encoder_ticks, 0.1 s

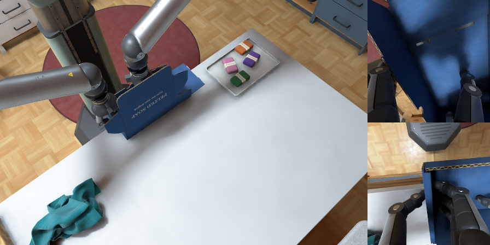R joints 78 29 -117 114 -61 -24 83, 385 -116 850, 1 4 -100, 2 100 4, 5, tips 0 -12 143, 23 11 145, 0 11 145, -23 11 145. L joints 82 11 -123 106 -61 -10 -23, 357 48 847, -12 6 -99, 89 -44 -13, 126, tips 0 77 144, 23 -74 147, 0 -74 147, -23 -74 146. Torso joints 854. Base. Camera 1003 -242 1841, -39 28 -88, 64 77 -4
2930,2373,720,3341,1350,1774,2989,5,0,-12,143,23,11,145,0,11,145,-23,11,145,2986,2170,647,3255,1355,1931,1787,126,0,77,144,23,-74,147,0,-74,147,-23,-74,146,854,0,0,2048

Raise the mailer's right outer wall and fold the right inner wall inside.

2931,2363,720,3335,1340,1776,2998,3,0,-12,142,23,11,144,0,11,144,-23,11,144,2974,2150,643,3206,1342,1986,1762,118,0,68,148,23,-74,146,0,-74,147,-23,-74,146,854,0,0,2048
